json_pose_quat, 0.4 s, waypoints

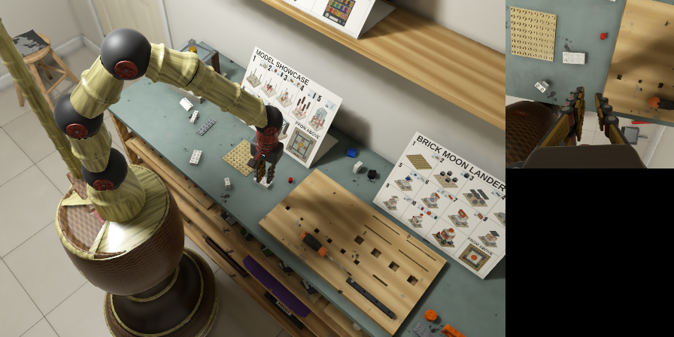R 451 -227 167, -1 2 -100, 38 -92 -2, 19. Base. Camera -55 -830 1298, 35 47 -81, 79 -61 -1
{"arm": {"position": [0.451, -0.227, 0.167], "rotation": [0.011, -0.981, -0.194, 0.000], "gripper": 0.019}, "base": [0.000, 0.000, 0.000]}

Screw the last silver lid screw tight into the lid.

{"arm": {"position": [0.454, -0.353, 0.154], "rotation": [0.002, -0.915, -0.403, 0.003]}}
